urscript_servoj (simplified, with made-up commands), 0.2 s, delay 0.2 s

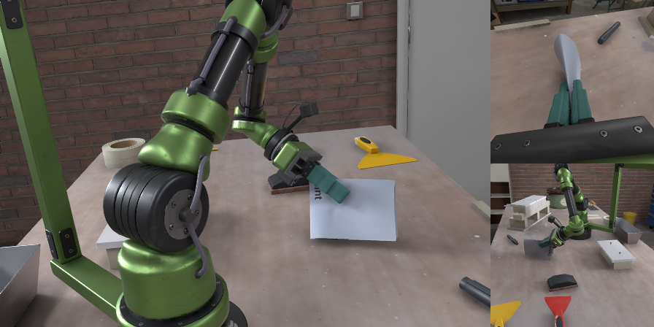R joints -5 43 32 107 -103 107 -82, 388 28 82, 14 -83 -54, -88 -36 31, 7. Camera -258 -422 424, 65 69 -33, 70 -71 -10
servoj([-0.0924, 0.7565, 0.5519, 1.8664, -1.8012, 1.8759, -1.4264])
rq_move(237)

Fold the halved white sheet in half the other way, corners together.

servoj([-0.1576, 0.7446, 0.4721, 1.7852, -1.7730, 2.0433, -1.8077])
rq_move(241)
